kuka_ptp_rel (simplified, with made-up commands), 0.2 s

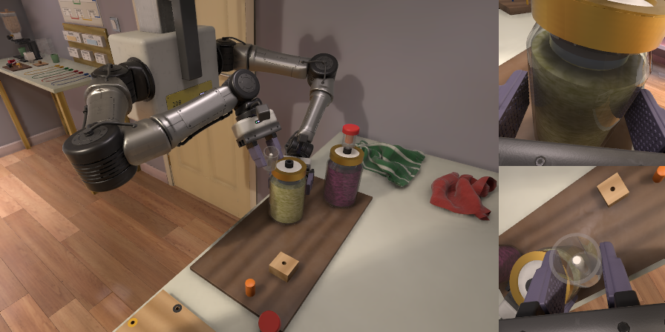R joints 85 41 -78 123 -125 101 99, 518 -165 231, 57 -14 -81, -37 -92 -11, 35. L joints 86 25 -122 102 -76 -30 -23, 517 -58 94, 35 -93 -9, -94 -35 0, 94. Torso joints 416. Base. Camera 856 -674 595, -52 67 -53, 80 60 -2

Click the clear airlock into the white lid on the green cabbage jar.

R: PTP_REL {A1 3.75, A2 -5.24, A3 -4.05, A4 0.29, A5 -4.93, A6 2.19, A7 0.82}
R: GRIP(29.0)
L: PTP_REL {A1 -0.44, A2 -0.17, A3 -0.07, A4 -0.45, A5 -0.52, A6 -0.18, A7 0.27}
SET_torso({t1 3.9})
